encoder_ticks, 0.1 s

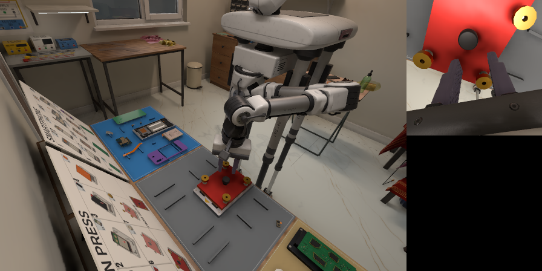R joints -97 108 80 126 70 87 -67, 559 195 82, -1 0 -100, 60 -80 0, 35. Torso joints 495. Base. Camera 940 442 556, -57 -55 -61, -73 68 7
940,3277,2963,3479,2841,3042,1291,35,495,0,0,2048

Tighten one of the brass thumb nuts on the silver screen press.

927,3286,2954,3507,2829,3032,980,35,494,0,0,2048
